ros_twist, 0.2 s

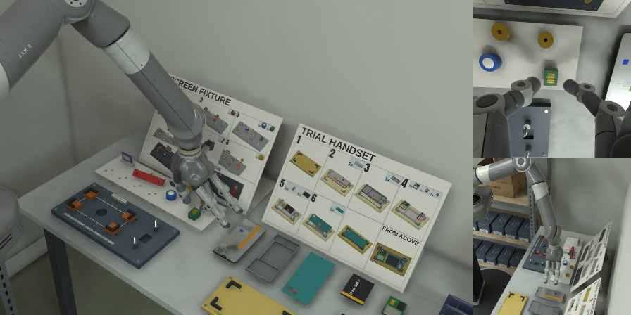R 594 -253 70, 11 -6 -99, -27 -96 3, 34, tips 0 -29 176, 30 125 157, 0 27 178, -30 125 157. Base. Camera -378 -623 964, 79 21 -58, 31 -95 8

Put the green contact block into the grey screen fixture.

twist: {linear: {x: 0.001, y: -0.006, z: -0.009}, angular: {x: 0.00, y: 0.01, z: -0.03}}
gripper: {position: 0.033}
thumb: {thumb_x: 0.000, thumb_y: 0.000, thumb_z: 0.000}
index: {index_x: 0.000, index_y: 0.000, index_z: 0.000}
middle: {middle_x: 0.000, middle_y: 0.000, middle_z: 0.000}
ring: {ring_x: 0.000, ring_y: 0.000, ring_z: 0.000}
cmd_vel: {linear: {x: 0.000, y: 0.000}, angular: {z: 0.00}}
